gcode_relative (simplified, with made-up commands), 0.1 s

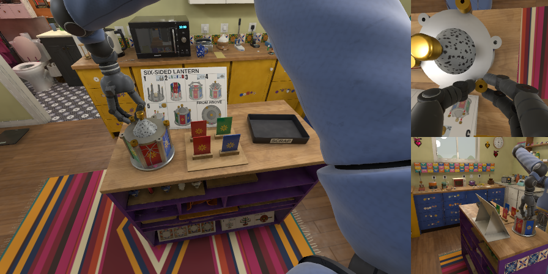R 719 182 166, -9 -8 -99, 9 99 -9, 12, tips 0 -18 175, 15 17 177, -15 15 177. Camera 138 -16 554, 72 -13 -68, -18 -98 0

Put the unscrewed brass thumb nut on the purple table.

G91 G1 X0.2 Y0.4 Z-0.4 A0.9 B0.7 C9.0 S0.0
